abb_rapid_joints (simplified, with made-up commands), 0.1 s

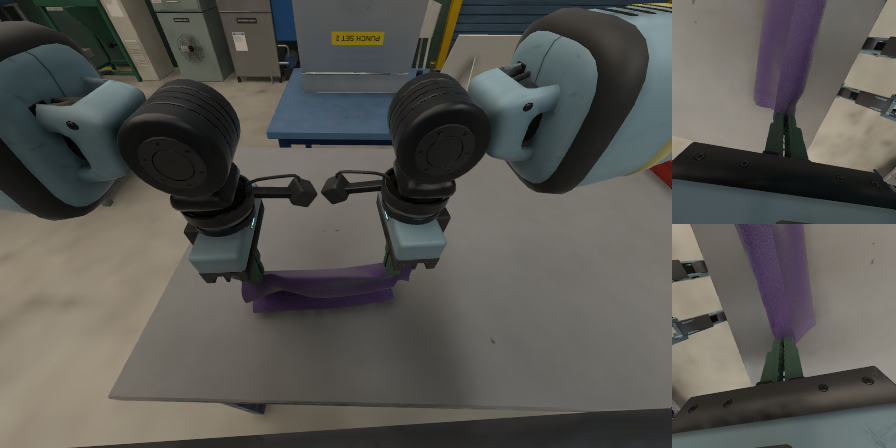R joints 145 30 -104 121 109 -79 -5, 395 -98 167, 0 -1 -100, 100 1 0, 4. L joints 142 33 -101 123 107 -81 -3, 392 104 166, 1 0 -100, -100 0 -1, 4. Torso joints 373. Base. Head -3 48. Camera 205 -4 473, 67 -3 -74, -5 -100 0
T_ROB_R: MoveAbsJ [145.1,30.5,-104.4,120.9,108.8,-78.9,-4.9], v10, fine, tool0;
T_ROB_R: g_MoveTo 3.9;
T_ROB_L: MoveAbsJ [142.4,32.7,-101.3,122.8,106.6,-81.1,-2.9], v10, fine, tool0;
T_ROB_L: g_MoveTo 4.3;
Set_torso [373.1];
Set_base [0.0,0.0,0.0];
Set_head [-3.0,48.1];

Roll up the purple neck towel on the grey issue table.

T_ROB_R: MoveAbsJ [144.3,30.5,-104.9,124.9,107.1,-77.5,-1.1], v200, fine, tool0;
T_ROB_R: g_MoveTo 0.0;
T_ROB_L: MoveAbsJ [141.6,32.9,-101.8,127.0,105.0,-79.7,1.0], v200, fine, tool0;
T_ROB_L: g_MoveTo 0.0;
Set_base [0.1,0.0,0.0];
